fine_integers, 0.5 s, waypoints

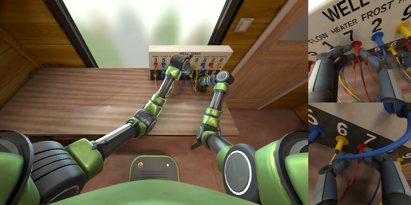R 725 -353 67, 84 -2 -55, 23 -90 38, 24, tips 0 -23 144, 12 17 147, -12 18 146. L 724 -190 172, 83 0 -55, -25 -89 -38, 15, tips 0 9 146, 12 -27 147, -12 -18 148. Base. Head 0 56. Camera 106 -2 638, 55 0 -83, 0 -100 0
72535,-35340,6727,25132,5677,13528,2367,0,-2322,14450,1151,1728,14682,-1151,1781,14635,72363,-18978,17182,-25164,6043,-13534,1482,0,942,14557,1151,-2707,14674,-1152,-1792,14763,0,0,0,10,9805

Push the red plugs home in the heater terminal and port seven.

71522,-35407,6420,25099,5993,13681,1803,0,-1792,14523,1152,1710,14688,-1151,1744,14700,71406,-18800,16860,-25073,6065,-13648,1883,0,1764,14505,1151,-1846,14673,-1151,-1793,14705,-9,-1,1,6,9801
